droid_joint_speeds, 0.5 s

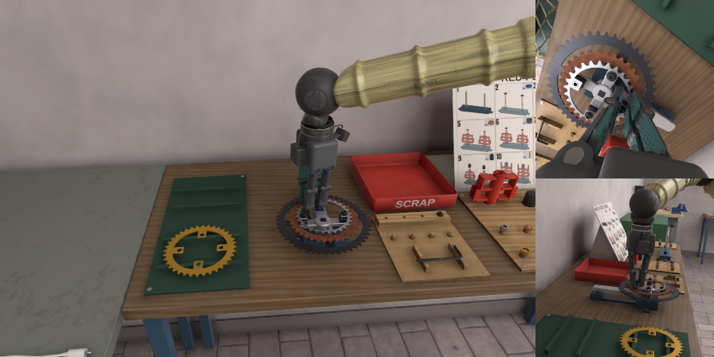R joints 133 23 55 99 128 73 143, 718 -19 94, 0 0 -100, 100 8 0, 15. Torso joints 431. Camera 119 229 558, 81 -20 -55, -25 -97 -2

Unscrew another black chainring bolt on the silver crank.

[-0.07, 0.05, 0.10, 0.02, -0.08, 0.06, -0.53, 1.00, 0.000]
